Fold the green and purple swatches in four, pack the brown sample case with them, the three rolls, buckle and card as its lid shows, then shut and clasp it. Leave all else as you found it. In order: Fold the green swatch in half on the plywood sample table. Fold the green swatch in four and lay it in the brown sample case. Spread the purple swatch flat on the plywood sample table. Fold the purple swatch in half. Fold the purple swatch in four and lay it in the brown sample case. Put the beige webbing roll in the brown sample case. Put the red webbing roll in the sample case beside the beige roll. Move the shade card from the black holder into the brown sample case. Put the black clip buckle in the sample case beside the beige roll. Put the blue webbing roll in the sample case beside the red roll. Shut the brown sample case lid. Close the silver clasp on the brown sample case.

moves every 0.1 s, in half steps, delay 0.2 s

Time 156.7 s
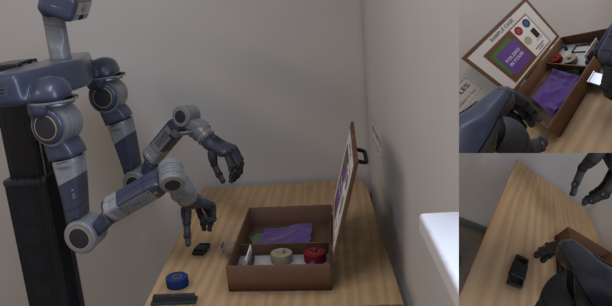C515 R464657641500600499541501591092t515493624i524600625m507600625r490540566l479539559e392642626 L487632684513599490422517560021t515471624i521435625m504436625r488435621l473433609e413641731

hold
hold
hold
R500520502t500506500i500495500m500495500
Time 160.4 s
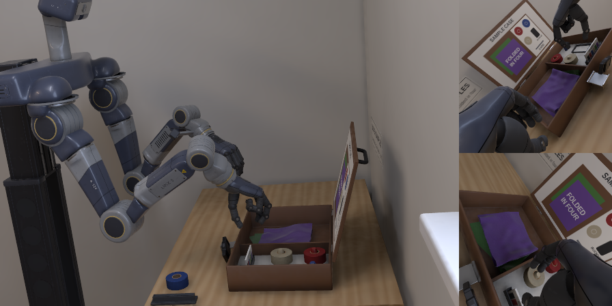C515 R502640611499600500594501535044t515519624i524578625m506579625r490541561l479540555e418633617 L487632684513599490422517560021t515471624i521435625m504436625r488435621l473433609e413641731

hold
R496500502
R498500502500500500500
hold
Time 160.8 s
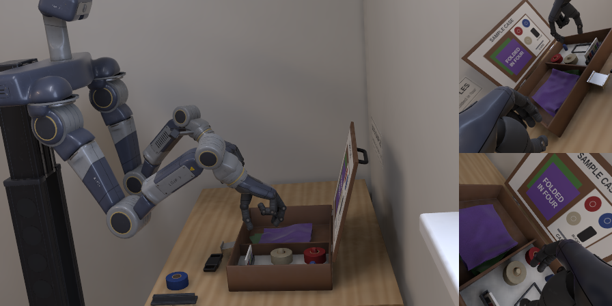C515 R509639605500600500597500523050t515514625i524579625m506579626r490541566l479539559e423630616 L487632684513599490422517560021t515471624i521435625m504436625r488435621l473433609e413641731

hold
R519524465500524500500
R536550433500550500500
R530572426500554500500
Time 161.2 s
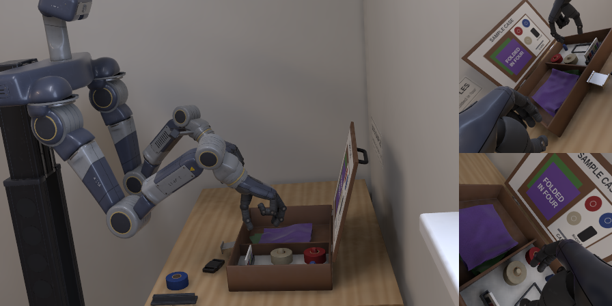C515 R509639604500600500598500521050t515514625i524579625m506579626r490541566l479539559e423630616 L487632684513599489422517560021t515471624i521435625m504436625r488435621l473433609e413641731

R517580439498548498500
R505554464498530498500
hold
hold
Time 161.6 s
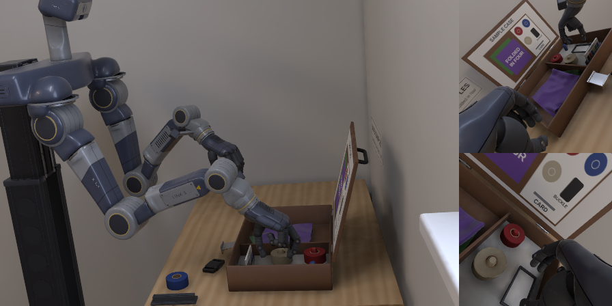C515 R515655590499600500599501485050t515514625i524579625m506579626r490541566l479539559e422631616 L487632684513599490422517560021t515471624i521435625m504436625r488435621l473433609e413641731

R498498502
R500494504500504500500t500496500i500504500m500504500
R504468522500520500500t500488500i500512500m500512500
R502442542500538500500t500484500i500516500m500516500
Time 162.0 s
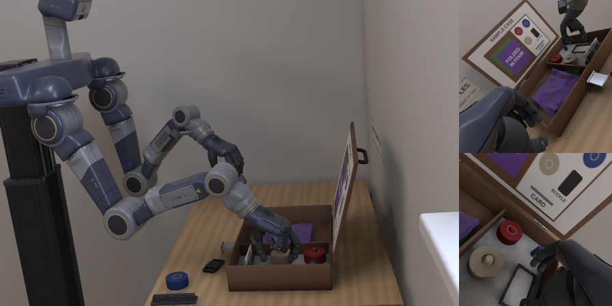C515 R515655589500600500598500482050t515514625i524579625m506579626r490541566l479539559e421631617 L487632684513599489422517560021t515471624i521435625m504436625r488435621l473433609e413641731

R481448538500546500500
R456470524500548500500
R441484515500548500500
R435488510500548500500
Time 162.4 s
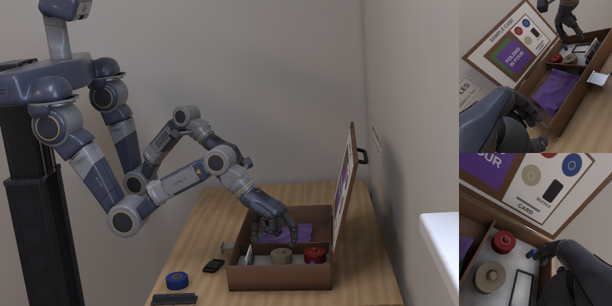C515 R513646596500600500590500456082t515499625i524595625m506595626r490541566l479539559e422631621 L487632684513599489422517560021t515471624i521435625m504436625r488435621l473433609e413641731

R433490508500548502500
R433492510500548502500
R435492510500548502500
R433492510500548502500
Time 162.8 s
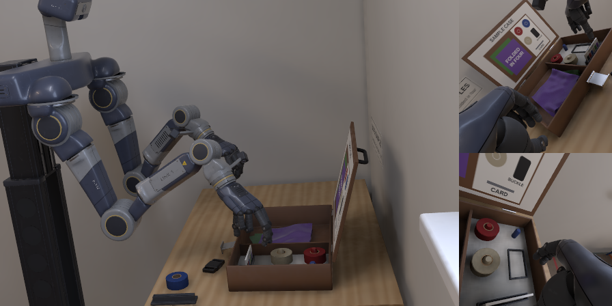C515 R499644598501600500568499427084t515498625i524596625m506596626r490541566l479539559e416635625 L487632684513599490422517560021t515471624i521435625m504436625r488435621l473433609e413641731

R433490510500548502500
R437494513500548502500
R444506519502548502500
R451520530502548502500
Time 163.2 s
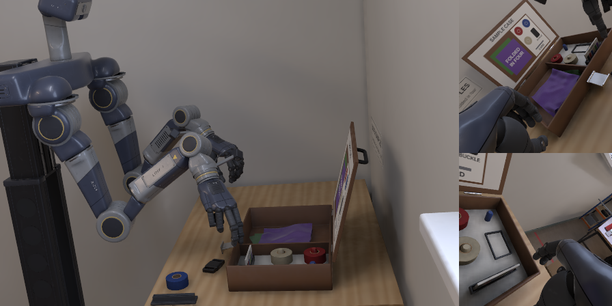C515 R485642600501600500537499407084t515498625i524596625m506596626r490541566l479539559e412637628 L487632684513599489422517560021t515471624i521435625m504436625r488435621l473433609e413641731

R463534539500546502500
R474544546500544502500e494500544
R477550552502546502500e496494574
R477552556502546502500e495488584
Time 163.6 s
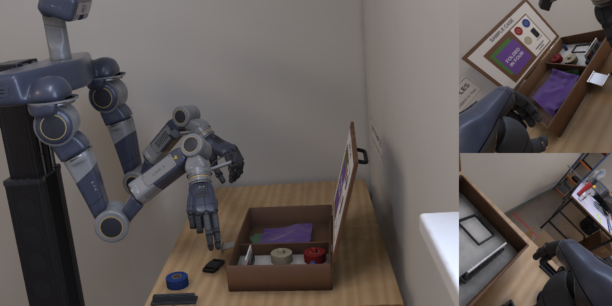C515 R476648608501600500498500400084t515498625i524596625m506596626r490541566l479539559e409638634 L487632684513599490422517560021t515471624i521435625m504436625r488435621l473433609e413641731

R483536539500532502500e497490558
R493514515e500496524
hold
hold
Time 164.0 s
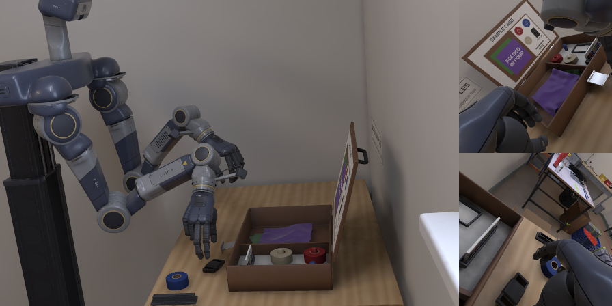C515 R473656616500600500475500403084t515498625i524596625m506596626r490541566l479539559e407636646 L487632684513599489422517560021t515471624i521435625m504436625r488435621l473433609e413640731

R498500500
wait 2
R498500502
hold
R498500500
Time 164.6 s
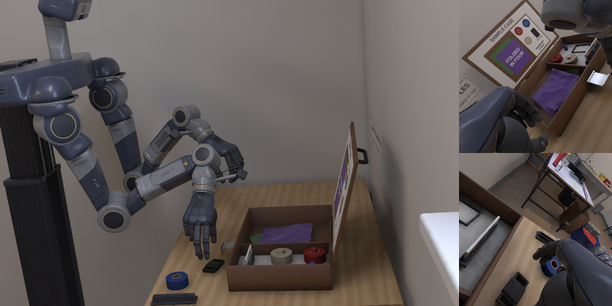C515 R473656616500600500475500403084t515498625i524596625m506596626r490541566l479539559e408636646 L487632684513599489422517560021t515471624i521435625m504436625r488435621l473433609e413641731

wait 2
R500518500
R502538502
R500540502
R498534500
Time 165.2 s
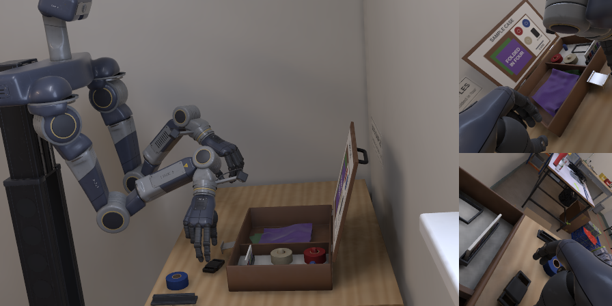C515 R473659616500600500475500403084t515498625i524596625m506596626r490541566l479539559e407637646 L487632684513599489422517560021t515471624i521435625m504436625r488435621l473433609e413641731

R498532500
R498530500
R498518500
hold
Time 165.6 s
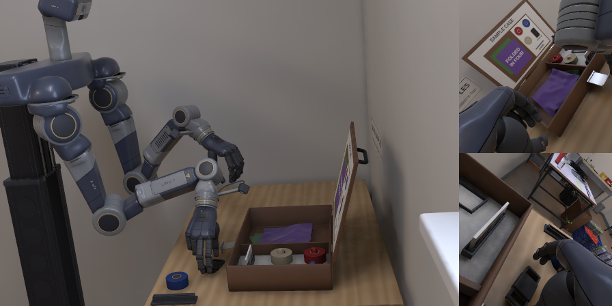C515 R473667616500600500475500403084t515498625i524596625m506596626r490541566l479539559e404638645 L487632684513599489422517560021t515471624i521435625m504436625r488435621l473433609e413641731

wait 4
R498496500
hold
hold
hold
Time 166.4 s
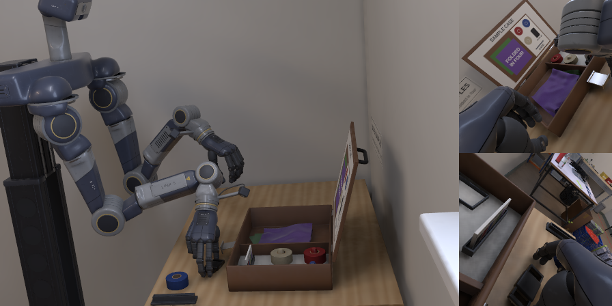C515 R473669616500600500475500403084t515498625i524596625m506596626r490541566l479539559e404638645 L487632684513599489422517560021t515471624i521435625m504436625r488435621l473433609e413641731

R500500502t500508500i500492500m500492500
R500500504t500511500i500488500m500489500
R500500504t500511500i500488500m500489500
R499500506t500510500i500488500m500488500
Rt501502500i499499500m500500499
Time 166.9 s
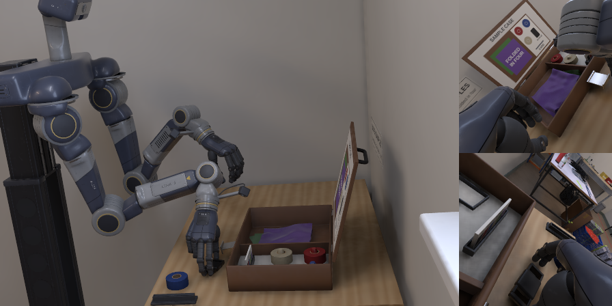C515 R473669617500600500475500403070t515504625i524589625m506589626r490541566l479539559e404638645 L487632684513599489422517560021t515471624i521435625m504436625r488435621l473433609e413641731

R500500502t501509500i499496500m500499499r500500498l500500498
Rt502517500i499494500m500497499r500500497l501500497
R498500500t502517499i499492500m500495499
Rt502518499i499489500m500492499r500500497l501501497
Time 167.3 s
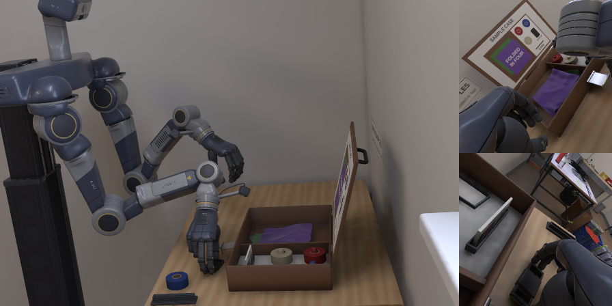C515 R473669618500600500475500403065t515506624i524586625m506584625r490541566l479539559e404638645 L487632684513599489422517560021t515471624i521435625m504436625r488435621l473433609e413641731

R498498500t501517499r500500497
R498492500l500500498
R498482500r500500497l500500498
R498466500
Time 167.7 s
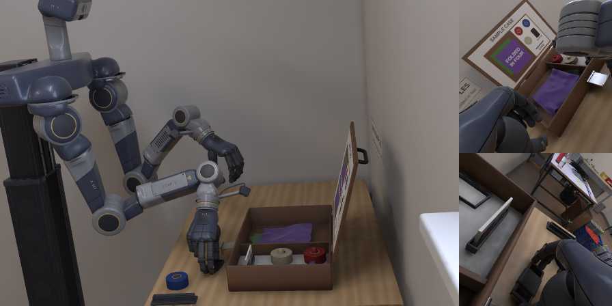C515 R473669618500600500475500403062t515508625i524586626m506584625r490541562l479540555e404638645 L487632684513599489422517560021t515471624i521435625m504436625r488435621l473433609e413641731

R498458500i499489499r500501497l500501498
R498472502
hold
R498498500r499501498l500501499
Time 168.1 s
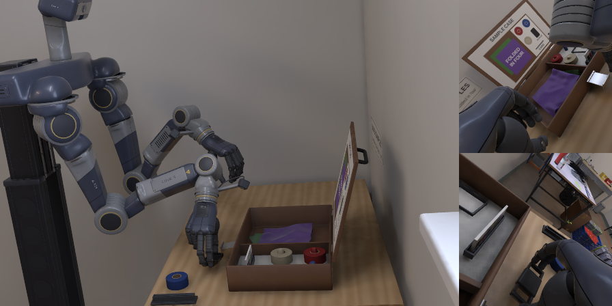C515 R473662617500600500475500403062t515508625i524586626m506584625r490541559l479540553e406637646 L487632684513599489422517560021t515471624i521435625m504436625r488435621l473433609e413641731

hold
R498494498500498500500
R501470484500482500500
R507444470500462500500
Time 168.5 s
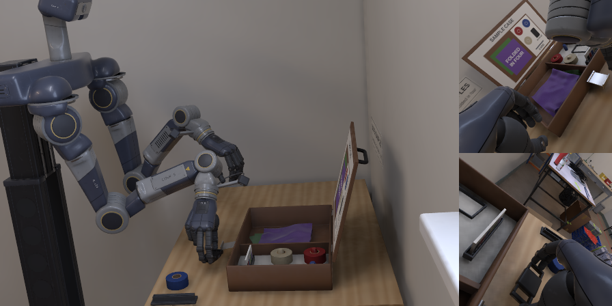C515 R473661618500600500475500403062t515508625i524586625m506583625r490542556l478541551e406637646 L487632684513599489422517560021t515471624i521435625m504436625r488435621l473433609e413641731

R507434464500454500500
R509434465500452498500
R519444465500452498500
R531456469498452500500
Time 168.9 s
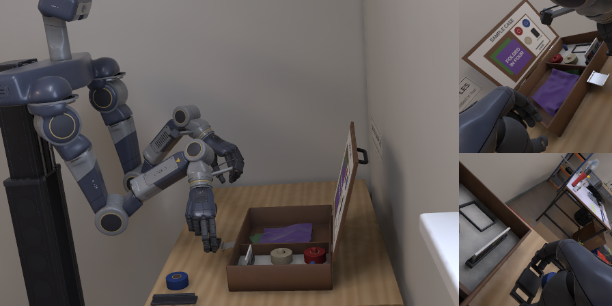C515 R475650611500600500502500400062t515508625i524586625m506583625r490542556l478541551e406637644 L487632684513599489422517560021t515471624i521435625m504436625r488435621l473433609e413641731

R548472474498452500500
R562488479500452500500
R572498482500452500500
R574502482500452498500
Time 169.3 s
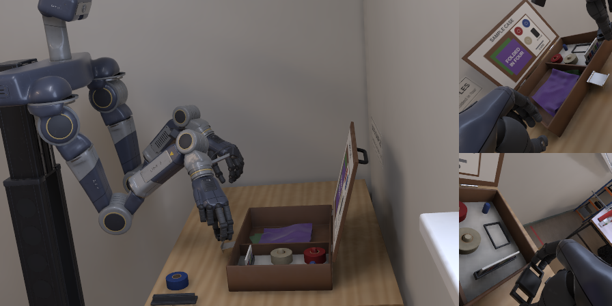C515 R484642605500600500538500408062t515508625i524586625m506583625r490542556l478541551e410636642 L487632684513599489422517560021t515471624i521435625m504436625r488435621l473433609e413641731

R576502482500452498500
R576502482500454498500
R574504482500454498500
R568506482500452498500
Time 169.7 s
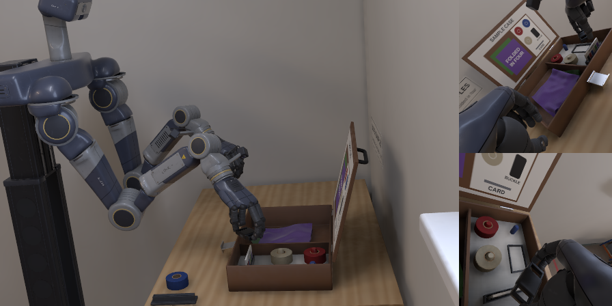C515 R501642601499600500569501427062t515508625i524586625m506583625r490542556l478541551e418633639 L487632684513599489422517560021t515471624i521435625m504436625r488435621l473433609e413641731

R552514480500452498500
R534524477500452498500
R516536473500452498500e506496476
R502542472500452498500
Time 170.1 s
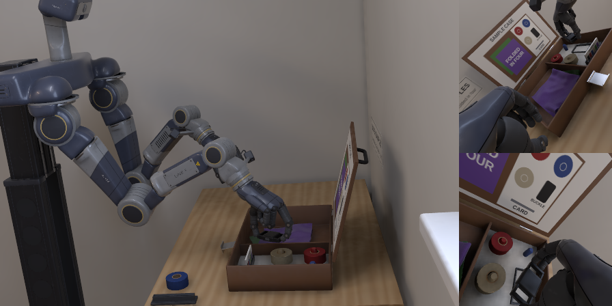C515 R514644596499600500590501456062t515508625i524586625m506583625r490542556l478541551e427629634 L487632684513599489422517560021t515471624i521435625m504436625r488435621l473433609e413641731

R496546474502452500500
R496542474502456500500
R497524484500472498500
hold
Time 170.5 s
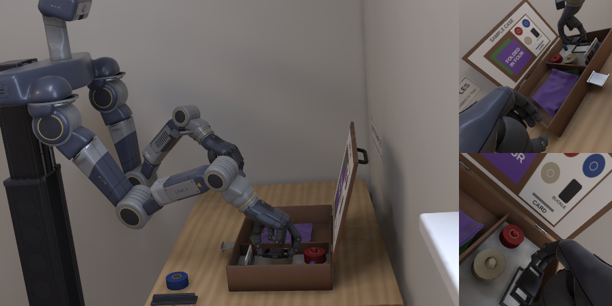C515 R515653590499600500600501490062t515508625i524586625m506583625r490542556l478541551e427628628 L487632684513599489422517560021t515471624i521435625m504436625r488435621l473433609e413640731

R498500502
hold
R498500502
R498506500500502500500
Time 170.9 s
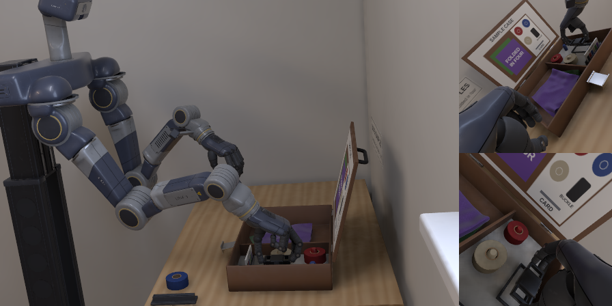C515 R515656589500600500600500499062t515508625i524586625m506583625r490542556l478541551e428628626 L487632684513599489422517560021t515471624i521435625m504436625r488435621l473433609e413640731

R498514500500504500500
R498520502
R498522502
R498524502
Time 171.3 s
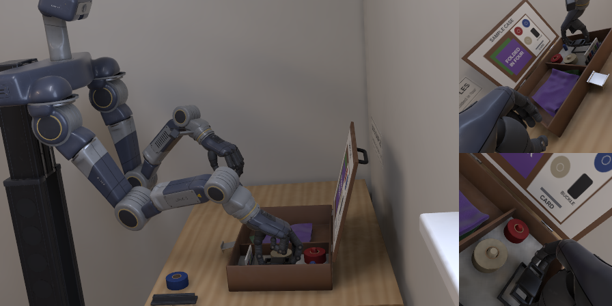C515 R515658588500600500600500497062t515508625i524586625m506583625r490542556l478541551e427628626 L487632684513599490422517560021t515471624i521435625m504436625r488435621l473433609e413640731

R498522500
R498512500
hold
R498498502
